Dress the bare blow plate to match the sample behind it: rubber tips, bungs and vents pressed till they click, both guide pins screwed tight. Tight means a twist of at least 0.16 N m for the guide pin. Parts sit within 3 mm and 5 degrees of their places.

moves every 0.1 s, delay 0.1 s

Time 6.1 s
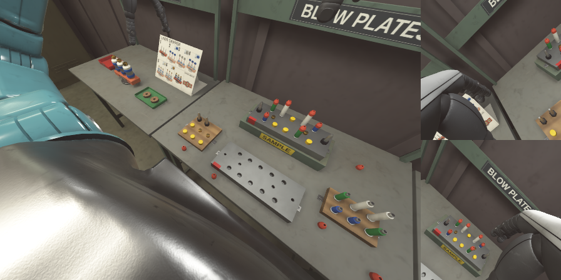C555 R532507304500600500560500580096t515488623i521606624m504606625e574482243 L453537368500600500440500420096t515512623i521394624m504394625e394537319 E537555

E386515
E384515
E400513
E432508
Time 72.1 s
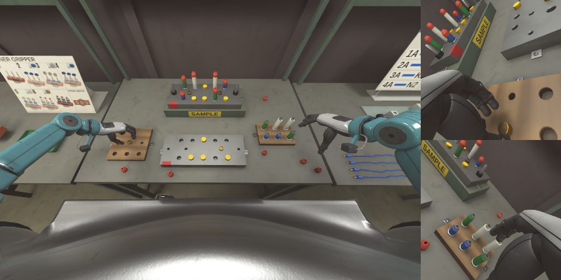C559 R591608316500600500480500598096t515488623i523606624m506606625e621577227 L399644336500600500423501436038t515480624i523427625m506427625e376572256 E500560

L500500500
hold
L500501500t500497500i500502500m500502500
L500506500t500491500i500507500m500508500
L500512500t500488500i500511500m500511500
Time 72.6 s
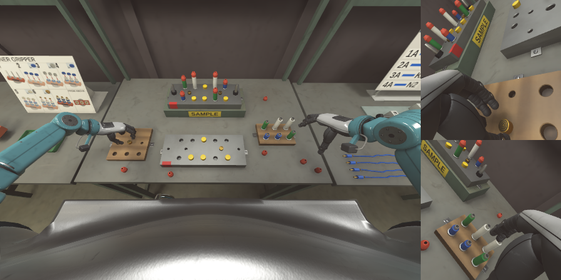C559 R591608316500600500480500598096t515488623i523606624m506606625e621577227 L399645336500600500423500437037t515479624i523427625m506427625e377572256 E500560

L500512500t500489500i500511500m500511500
L500509500t500498500i500503500m500501500
L500505500t501496498i500501499m500502499
Lt501489497i499504499m500505498
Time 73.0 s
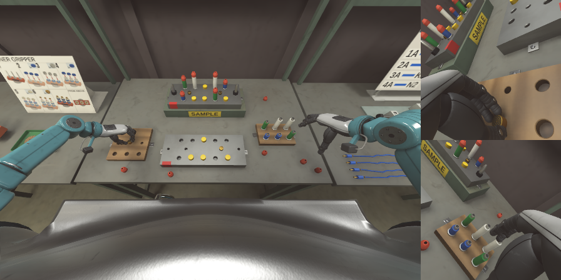C559 R591608316500600500480500598096t515488623i523606624m506606625e621577227 L398649336500600500423500437015t515468624i524438625m506438625e378575257 E500560

Lt502483495i499508498m500509497
hold
Lt501485495i499508497m500508497
hold
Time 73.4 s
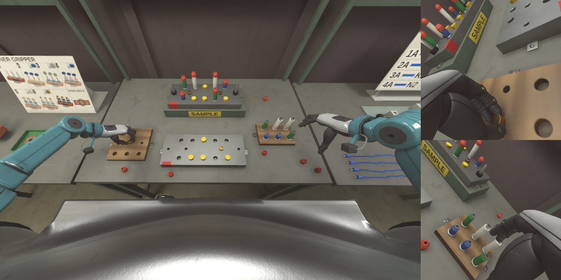C559 R591608316500600500480500598096t515488623i523606624m506606625e621577227 L398649336500600500423500437012t516466624i524439625m506439625e379575257 E500560

hold
hold
L500498500
L500495500
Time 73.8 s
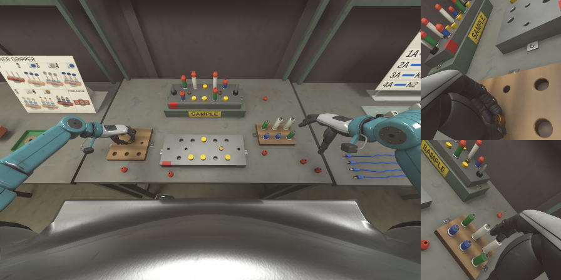C559 R591608316500600500480500598096t515488623i523606624m506606625e621577227 L398649336500600500423500437012t515466624i524439625m506439625e379575257 E500560

L503487499500499500500
L509481498
L525481497500496500500
L540485494500494500500e492489495
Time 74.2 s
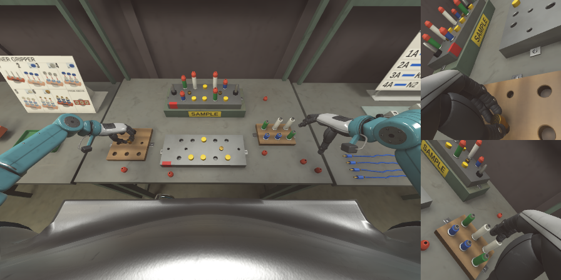C559 R591608316500600500480500598096t515488623i523606624m506606625e621577227 L400645335500600500423500436012t515466624i524439625m506439625e376572255 E500560

L550489492500493499500
L553491492500493499500
L554493492500493499500
L554493493500492499500
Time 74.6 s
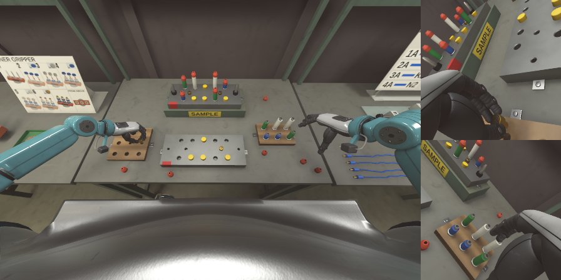C559 R591608316500600500480500598096t515488623i523606624m506606625e621577227 L419640332500600500430500429012t515466624i524439625m506439625e375570254 E500560

L554495492499492499500
L554495492500493500500
L553496492500493500500
L553498492500492500500
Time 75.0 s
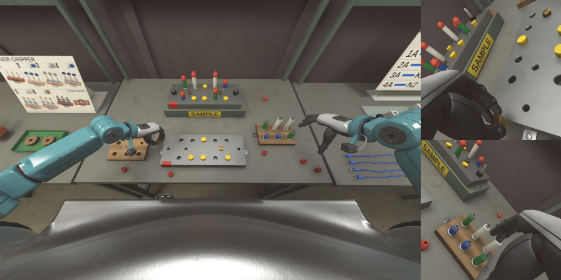C559 R591608316500600500480500598096t515488623i523606624m506606625e621577227 L442637329500600500437500422012t515466624i524439624m506439625e381578256 E500560

L552500492500493500500
L548502493500493500500
L536506495500495500500
L523509496500497500500
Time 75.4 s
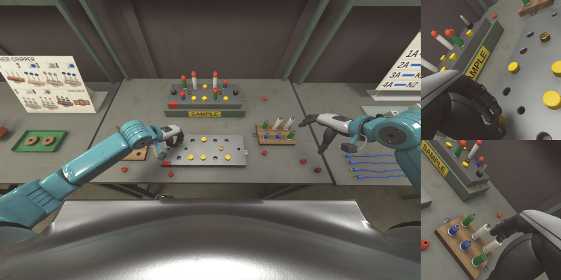C559 R591608316500600500480500598096t515488623i523606624m506606625e621577227 L464637326500600500446500416012t515466624i524439624m506439625e394591259 E500560

L511507498500498500500
hold
L500500500
hold
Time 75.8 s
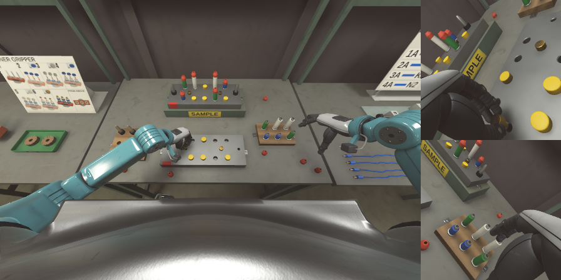C559 R591608316500600500480500598096t515488623i523606624m506606625e621577227 L470640325500600500449500414012t515466624i524439624m506439625e400595259 E500560

hold
L499504499503500500500
L499508499506500500500
L500509499
L500509499
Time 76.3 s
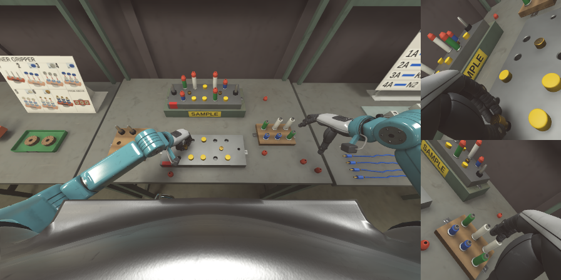C559 R591608316500600500480500598096t515488623i523606624m506606625e621577227 L470642325500600505449504414012t515466624i524439624m506439625e400595257 E500560

L500508500
L500507500
L500505500
L500504500
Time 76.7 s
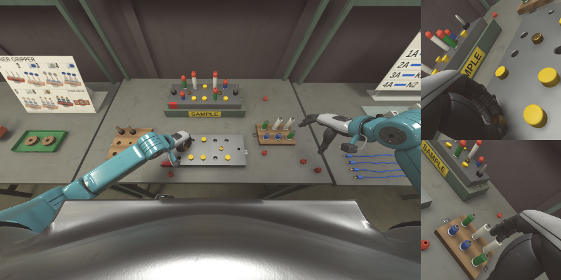C559 R591608316500600500480500598096t515488623i523606624m506606625e621577227 L470645325500600505449504414012t515466624i524439624m506439625e400596256 E500560

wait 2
L500501500t501488497i499505499m500506498
L500502500t500496499i500502500m500502499
Lt500501500i500499500m500499500
L500501500t500501500m500499500
L501495500497500500500t500501500i500498500m500498500
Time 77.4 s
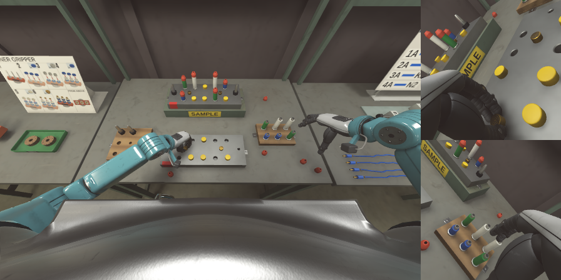C559 R591608316500600500480500598096t515488623i523606624m506606625e621577227 L470645325500600505449504414015t515468624i524438625m506438625e401596256 E500560

L502488503495500500500t500502500i500498500m500498500
L506489511496500500500t500502500i500497500m500497500
L510496516t500503500i500498500
L507504512m500498500
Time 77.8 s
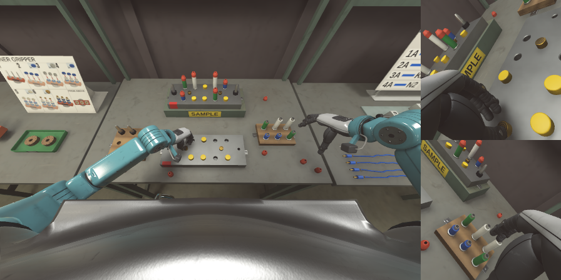C559 R591608316500600500480500598096t515488623i523606624m506606625e621577227 L471642327500600500449500414019t515470624i524435625m507435625e402596259 E500560

L503509505t500502500i500499500
L499511500t500501500
L499512499
L499508500
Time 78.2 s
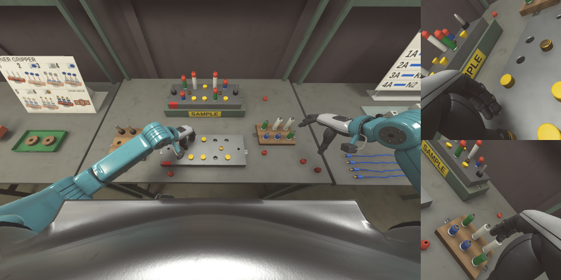C559 R591608316500600500480500598096t515488623i523606624m506606625e621577227 L473643330500600500449500414024t515473624i524434625m507434625e405596263 E500560

L498504499
L498501499
L499499499t500499500
hold
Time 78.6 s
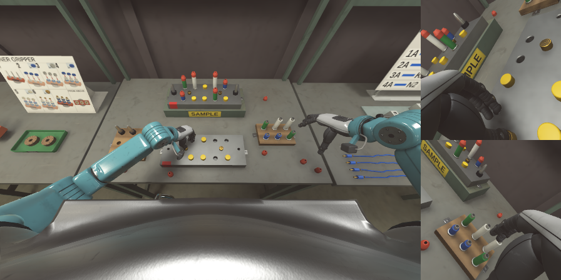C559 R591608316500600500480500598096t515488623i523606624m506606625e621577227 L473643329500600499449499414024t515473624i524434625m507434625e405596262 E500560

L500499500
hold
hold
L494494501500499500500t500504500i500496500m500496500
L486489504500498500500t500509500i500490500m500490500
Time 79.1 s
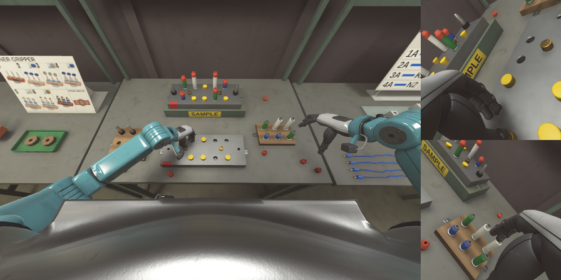C559 R591608316500600500480500598096t515488623i523606624m506606625e621577227 L473642329500600500449500414024t515473624i524434625m507434625e404596262 E500560

L471487508500496500500t500511500i500489500m500489500
L459489512500494500500
L451491514500494500500
L448493515500493500500
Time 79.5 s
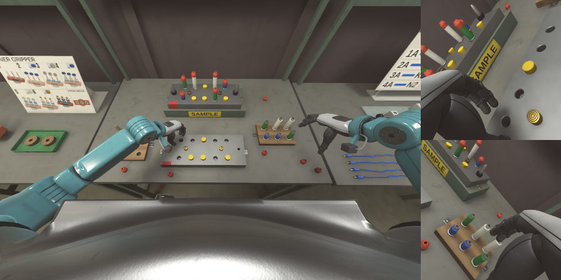C559 R591608316500600500480500598096t515488623i523606624m506606625e621577227 L459637333500600500455500411046t515483624i524423625m507423625e398592261 E500560

L447494515500493500500
L447494515500493500500
L447494515500493500500
L447495515500493500500
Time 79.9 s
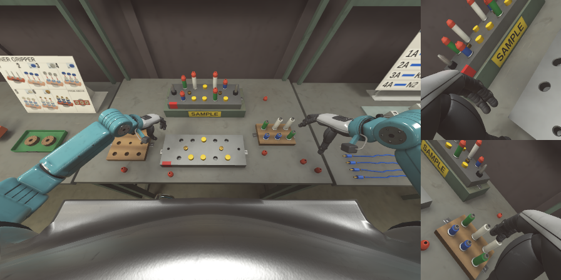C559 R591608316500600500480500598096t515488623i523606624m506606625e621577227 L437634340500600500464500407047t515484624i524422625m507422625e387584258 E500560

L447495515500493500500
L447495515500493500500
L447496515500493500500
L448500515500493501500
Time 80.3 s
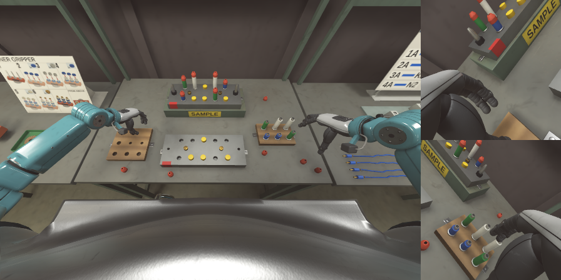C559 R591608316500600500480500598096t515488623i523606624m506606625e621577227 L414632346500600500474500403047t515484624i524422625m507422625e380577257 E500560

L459511512500494501500
L472522508500496500500
L486527504500498500500
L495524501
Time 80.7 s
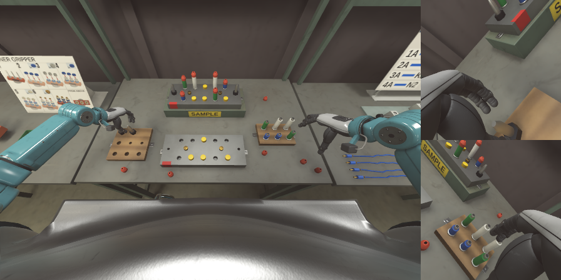C559 R591608316500600500480500598096t515488623i523606624m506606625e621577227 L399638351501600499481500402047t515484624i524422625m507422625e379575258 E500560

L501515499
hold
hold
L500500500
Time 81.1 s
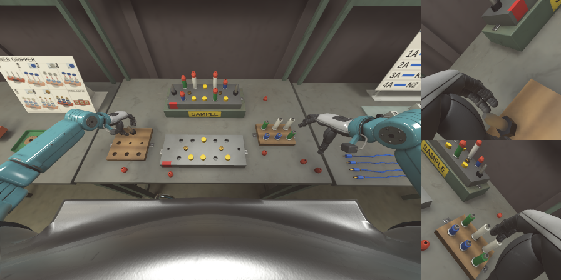C559 R591608316500600500480500598096t515488623i523606624m506606625e621577227 L399643351500600500482500402047t515484624i524422625m507422625e381578258 E500560

hold
L500504501t500494500i500505500m500505500
L500510501t500488500i500511500m500511500
L500514500t500488500i500511500m500511500
L500512500t500490500i500511500m500511500
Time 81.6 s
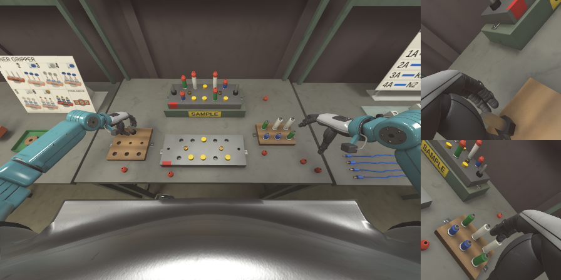C559 R591608316500600500480500598096t515488623i523606624m506606625e621577227 L399645351500600500481500402036t515479624i524427625m507427625e382579259 E500560

L500508500t500496500i500505500m500504500
Lt500497499i499500500
Lt501495498m500499499
Lt501490498i499505499m500504499
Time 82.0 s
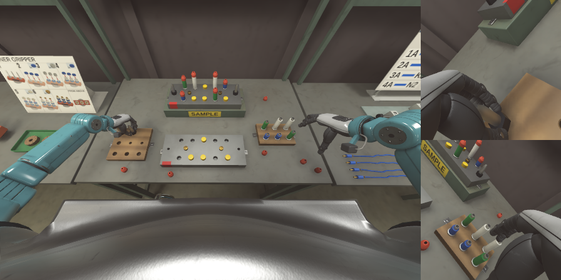C559 R591608316500600500480500598096t515488623i523606624m506606625e621577227 L399649351500600500481500402022t515472624i524435625m507435625e383580259 E500560

Li499507499m500505499
Lt501490498m500506499
L500499500t502488497i499507498
L500497500t502486496i499507498m499506498
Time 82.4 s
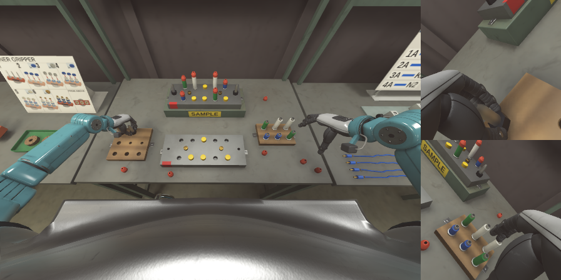C559 R591608316500600500480500598096t515488623i523606624m506606625e621577227 L399649351500600500481500402020t515471624i523435626m507436625e383580259 E500560

L501491500t502485496i499508498
L502481500501499500500
L512476498t502484495i499509497m500507497
L529476495500499500500t502483495i499511497m500508497
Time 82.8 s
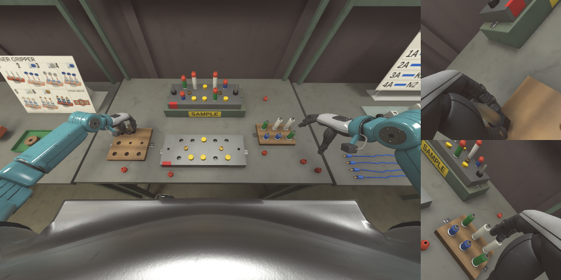C559 R591608316500600500480500598096t515488623i523606624m506606625e621577227 L399645351500600500482500402019t515470624i524435626m506437625e382579258 E500560

L544481492t502482495e501502499
L550486490500498500500t502481494i498512497m500508497
L552491489500498500500t502480493i498512496m500508497
L553494490500498500500
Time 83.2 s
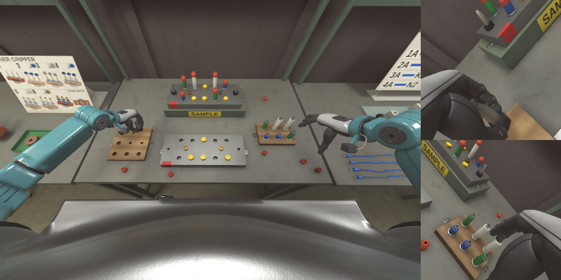C559 R591608316500600500480500598096t515488623i523606624m506606625e621577227 L415637348500600500484500401018t515470624i524435626m506438625e382580257 E500560

L553495490500498500500t502478492i498513495m500509496
L553497490500498500500
L553497490499498500500t503476492i497514496m499511496
L554497490
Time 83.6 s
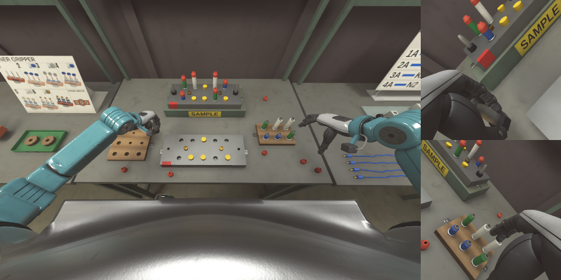C559 R591608316500600500480500598096t515488623i523606624m506606625e621577227 L437635343499600501487500401018t515469624i525436625m507437625e391588259 E500560

L554497490500499499500t503475491i497515495m499511495
L553498489500498500500
L553497490500498500500
L553497490500498500500e538512511
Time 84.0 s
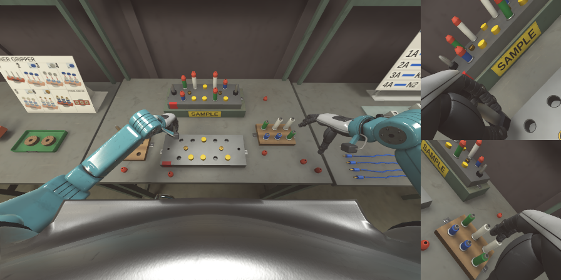C559 R591608316500600500480500598096t515488623i523606624m506606625e621576227 L460634339500600500490500401018t515469624i524435626m505438625e405596263 E500560

L553497490e539510511
L553497490500498500500e541508510
L553497489
L553497489500498500500
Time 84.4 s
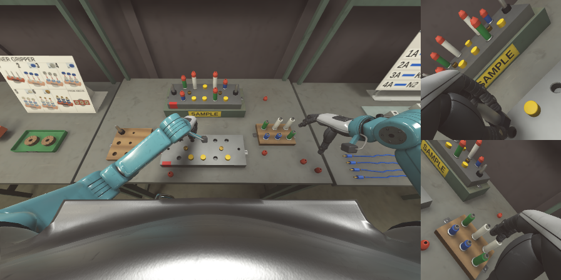C559 R591608316500600500480500598096t515488623i523606624m506606625e621576227 L482633334500600500493500400017t515469624i524435626m505438625e422600268 E500560

L553498489
L553498490500498500500
L553499490e541493510
L554500490500499499500e535486518
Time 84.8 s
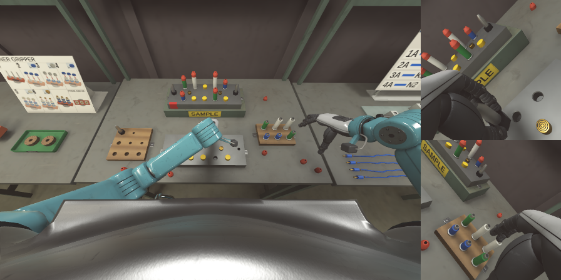C559 R591608316500600500480500598096t515488623i523606624m506606625e621576227 L504632330499600500495500400017t515469624i524435626m505438625e441601270 E500560

L552504490500498499500e532481522
L549509490e532479521
L538513492500499500500e527481516
L524515495500499500500e518487510
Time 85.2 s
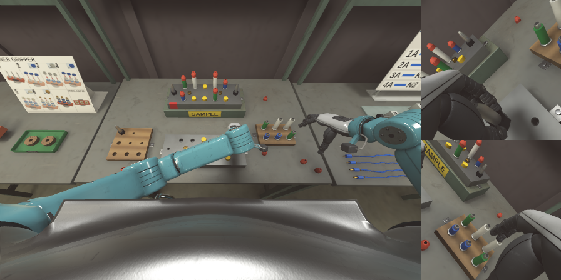C559 R591608316500600500480500598096t515488623i523606624m506606625e621576227 L526634326500600500498500400017t515469624i524435626m505438625e456594278 E500560

L511513498500499499500e508493505
hold
L501501500
hold
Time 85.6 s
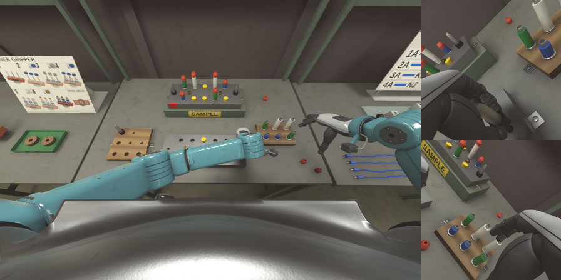C559 R591608316500600500480500598096t515488623i523606624m506606625e621576227 L533639324500600500499500400017t515469624i524435626m505438625e461590280 E500560

hold
L498503499502500496500e491502503
L496506498504500493500i497516494m501510496e483502505
L496507499e486500505
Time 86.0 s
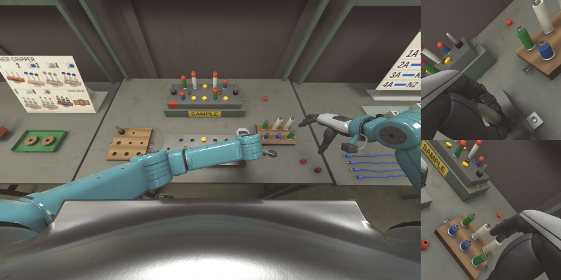C559 R591608316500600500480500598096t515488623i523606624m506606625e621576227 L533640324503600502499502400017t515469624i524435626m505438625e460591281 E500560

L498505500e495498505
L500504500e499497505
Le499496504
L500501500
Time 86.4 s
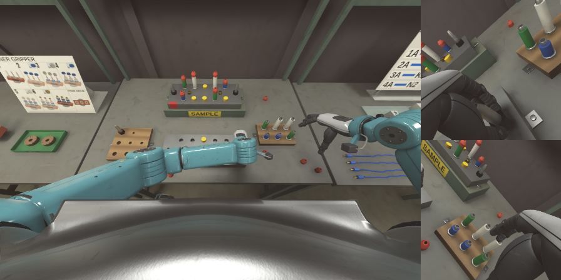C559 R591608316500600500480500598096t515488623i523606624m506606625e621576227 L532642324506600504499504400018t515469624i524436625m507438625e456590283 E500560

hold
hold
hold
L502501500498500503500e508493506
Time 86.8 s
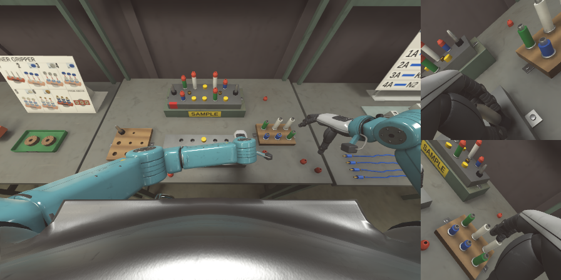C559 R591608316500600500480500598096t515488623i523606624m506606625e621577227 L532642324506600503499504400018t515469624i524436625m507438625e457590283 E500560

L504503501497501506500e514487509
L504503501497505505500e508489508
L503502501499511502500e495495507
L502502500499523500500
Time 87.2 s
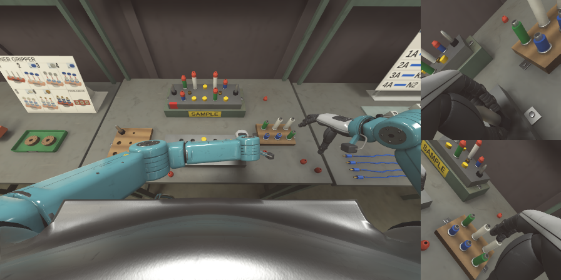C559 R591608316500600500480500598096t515488623i523606624m506606625e621577227 L533643325500600500495500400018t514470624i524436625m507438625e460586286 E500560

L502503500499535500500i498514495m499509496
L502503500499546500500
L501502499500549500500
L501502499500533499500
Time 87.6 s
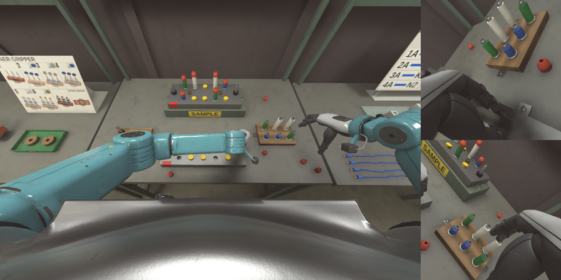C559 R591608316500600500480500598096t515488623i523606624m506606625e621577227 L533643325499600500445500417018t513470624i524437625m506438625e450583292 E500560

hold
L501502499499503499500
hold
hold
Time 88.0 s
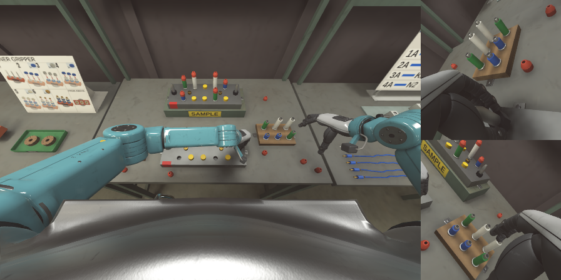C559 R591608316500600500480500598096t515488623i523606624m506606625e621576227 L533643325500600500429500430018t513470624i524437625m505439625e445581295 E500560

R500500501500497500500t500505501i500491501m500494500 Lt502487496i499507498m500504498
R501500501500493500500t500511501i500486501m500489500 L501501499t499500500i500501500m500501500
R501500501500488500500t500512501i501487500m500488500 L501501499500500501500t500501500i500499500m500499500
R500500501500484500500t500513500i501489500m500488500 L501499499t500501500i500498500m500498500
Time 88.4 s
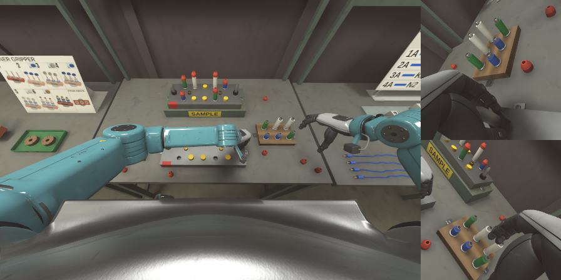C559 R591608316500600500473500596085t515496624i523594625m506598625e622576227 L533643325500600500429500430020t513472625i524436625m505438625e444580295 E500560

R500500501500482500500t500512500i500488500m500488500 L501491499t501501500i500498500m500497500
R500500502500481500500t500512500i500488500m500488500 L500479499t501502500i500497500m500497500
R500500502500481500500t500511500i500495500m500489500 L499464500t501508500i500492500m500491500
R500500502500481500500t500504500i500497500m500495500 L494456501500499500500t501511499i500488500m501488500
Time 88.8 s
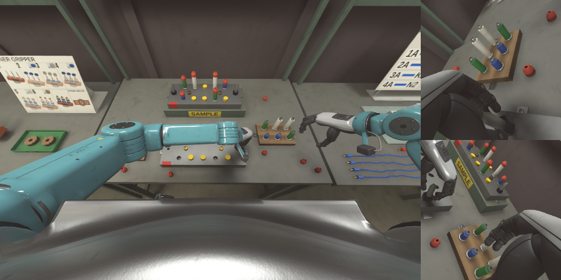C559 R591608317500600500449500586055t515511624i524579625m506583625e625571229 L533637324500600500429500430026t514474625i524433625m505434625e444579296 E500560

R500500502500481500500t500503500i500498500m500496500 L476466504500497500500i500492500e475485510
R500500502500481500500t500502500i500497500 L456483508500493500500t501504500i500496500e459491505
R500500501500481500500t501515498i499492499m500492498 L445495510500492500500e452496498
R500500501500481500500t500502500i500499500m500499500 L443499510499492500500e451497493
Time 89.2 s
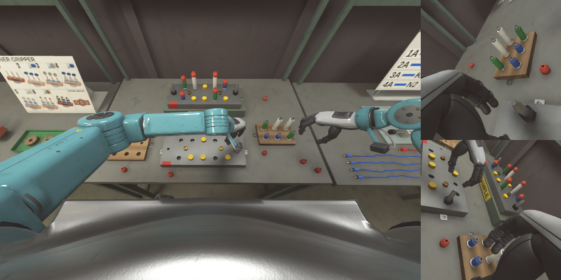C559 R591608317500600500427500568046t515516624i524577625m506577625e627567234 L520625327500600501434501425046t515484624i524423625m506423625e434574299 E500560

R500500502500481500500t500498500i500502500 L443501510499491500500e452496490
R500501502500481500500 L444502510500491501500
R500501502500481500500 L444503510500492501500
R500501501500482500500m500501500 L444503510500492500500
